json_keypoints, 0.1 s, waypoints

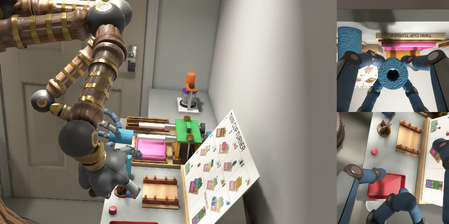R 593 -415 173, 29 50 -82, 86 -50 0, 45, tips 0 -32 179, 109 0 179, 0 32 179, 26 0 113. L 540 -1 104, 91 1 -42, -30 71 -64, 51, tips 0 35 177, 35 0 177, 0 -35 178, -35 -1 178. Base. Camera 644 -1270 826, 7 90 -43, 100 -3 9
{"right": {"points": [558.3, -475.1, 271.2, 565.2, -399.2, 173.0, 621.1, -431.6, 173.1], "thumb": [0.0, -32.0, 179.1], "index": [109.5, 0.0, 179.0], "middle": [-0.1, 32.2, 178.8], "ring": [25.7, 0.0, 113.2]}, "left": {"points": [431.6, -1.4, 154.9, 529.5, 24.2, 81.3, 551.0, -25.8, 126.5], "thumb": [0.0, 35.1, 177.2], "index": [35.2, 0.2, 177.0], "middle": [0.1, -35.3, 177.7], "ring": [-35.4, -0.6, 177.8]}, "base": [0.0, 0.0, 0.000]}

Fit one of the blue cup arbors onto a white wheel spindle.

{"right": {"points": [558.4, -474.5, 271.1, 565.5, -398.7, 172.9, 621.1, -431.4, 172.9], "thumb": [0.0, -32.5, 178.1], "index": [109.4, 0.0, 179.0], "middle": [-0.1, 32.3, 178.7], "ring": [25.6, 0.0, 113.1]}, "left": {"points": [436.2, -1.6, 152.0, 538.0, 19.3, 85.7, 554.3, -20.3, 121.9], "thumb": [0.0, 14.5, 167.2], "index": [4.9, 1.5, 161.9], "middle": [-0.7, -2.4, 158.9], "ring": [-2.6, -1.6, 159.8]}, "base": [-0.1, -0.3, -0.001]}
